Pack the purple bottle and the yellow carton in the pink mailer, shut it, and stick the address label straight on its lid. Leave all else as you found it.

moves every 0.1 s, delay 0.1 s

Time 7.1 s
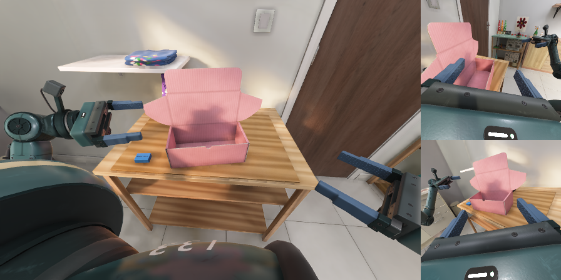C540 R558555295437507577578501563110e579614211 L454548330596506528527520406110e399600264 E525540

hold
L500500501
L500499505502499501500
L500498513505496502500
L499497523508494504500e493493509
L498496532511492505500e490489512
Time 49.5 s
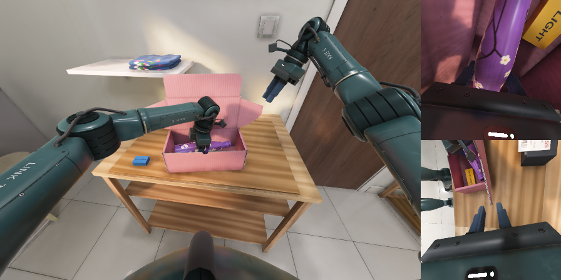C539 R552551378457590497494500600025e579534311 L484605360477597509523514404063e438544309 E497539

hold
L500500500501500500516
L500498500
L500497500500500500500
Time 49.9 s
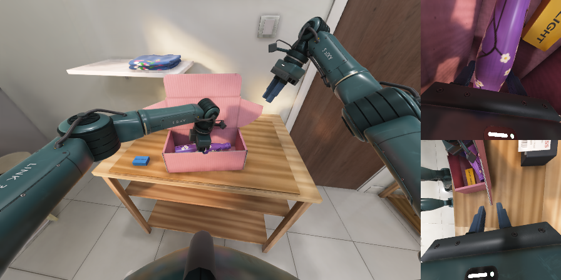C539 R552551378457590497494500600025e579534311 L484606360477597510523515404070e438545309 E497539

hold
hold
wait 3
L501491499
L502481499
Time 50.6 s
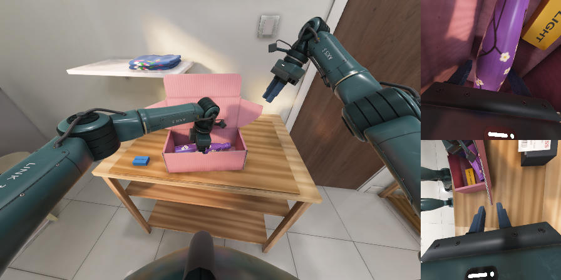C539 R552551378457590497494500600025e579534311 L484605360477597509523514404079e437544309 E497539

L503470499
L503463498
L503458499
L503457499500500500460
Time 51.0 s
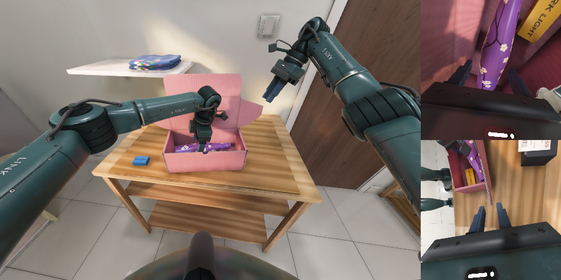C539 R552551378457590497494500600025e579534311 L485594359477597509523515404079e438539309 E497539

L501453499501500499460
L496451498502501496460
L481457496504503492460
L467466493505505489467
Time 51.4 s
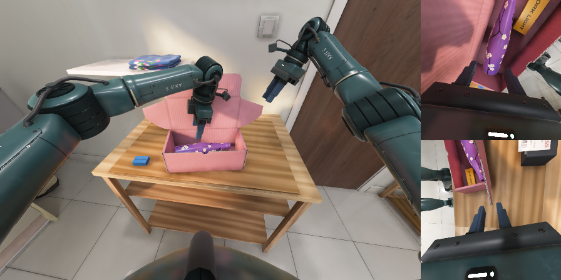C539 R552551378457590497494500600025e579534311 L485572359482598512522516404053e432527308 E497539

L457474492504505488500
L455478492502505489500
L454480494501504489500
L453480496500504488500
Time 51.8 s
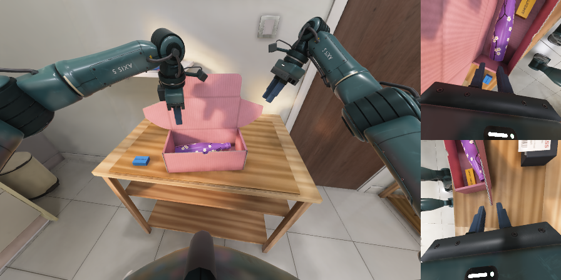C539 R552551378457590497494500600025e579534311 L469562356497598518518518403025e413527303 E497539

L453480501499505487500
L454479508497505486500
L457480518496505486500
L462483526495505487500
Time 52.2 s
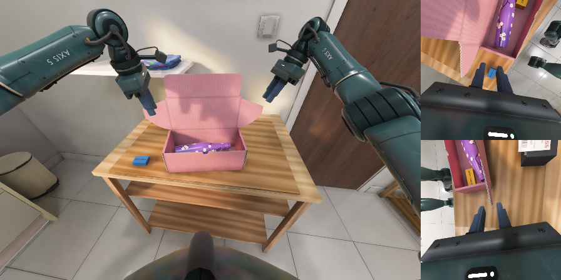C539 R552551378457590497494500600025e579534311 L450553356517597517515514402025e396528294 E497539

L470490528495505489500
L477496528496505491500
L482501526496505492500
L490507519496504494500
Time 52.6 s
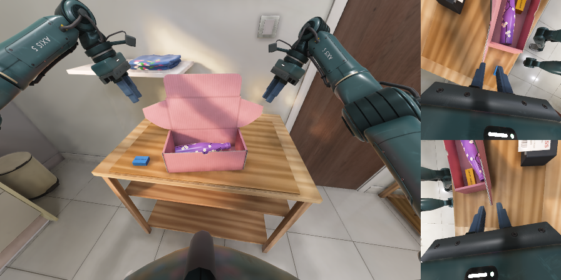C539 R552551378457590498494500600025e579534311 L436548367535593508509505401025e401527297 E497539

L497511512497503496500
L500509506499502498500
hold
hold
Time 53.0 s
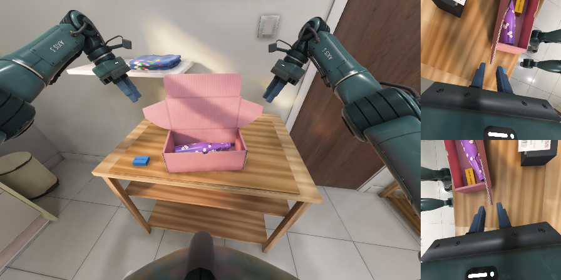C539 R552551378457590497494500600025e579534311 L434551373543590502504500400025e410527301 E497539

R499501500500500500496 L501501500500500500496
R496507499500501500500 L504505501
R493514498500502500496 L507510501500501500496
R491520498500502500500 L509516501
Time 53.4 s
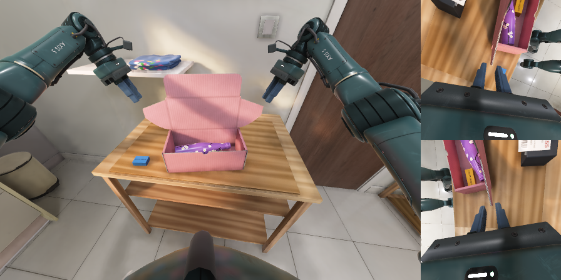C539 R551552378458591498495500600021e580535311 L434552373543590502504500400021e410527301 E497539

R490522499500501500497 L510520500500501500497
R490521499 L510521500
R492517499500500500496 L510520500500500500496
R495509500 L508517501
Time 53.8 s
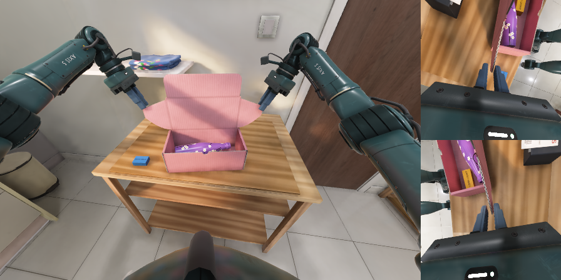C539 R547561377458591498496500600014e582543310 L438560373542591501503500400014e408532301 E497539

R498503500500500500497 L506513500500500500497
L503507500
R501500500500500500497 L502503500500500500497
hold
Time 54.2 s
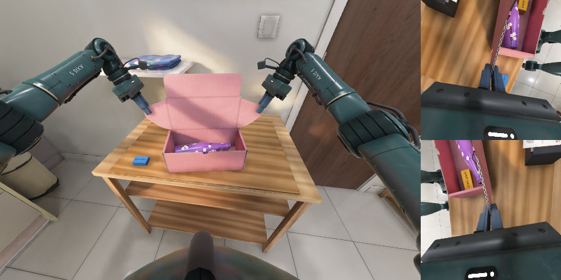C539 R546564377458591499496500600005e582545310 L441565373542591501503500400005e407535301 E497539

R500500500
R500500500500501500500 L500500500
R500500498500503500500 L500500499500497500500
R500500496500507500506 L501500496500493500506
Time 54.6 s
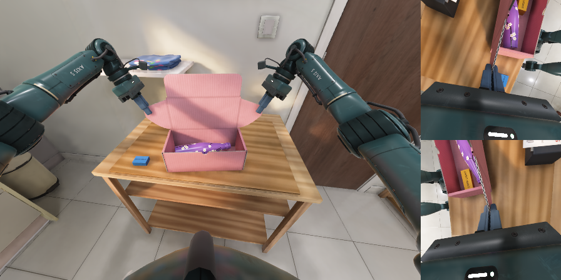C539 R546564377458591499497500600002e583545310 L441565373542591501503500400002e406536301 E497539

R499500492500512500500 L501500492500488500500
R498499489500516500500 L502500489500483500500
R497499487500519500500 L504500488500481500500
R496499487500520500500 L505500488500481500500
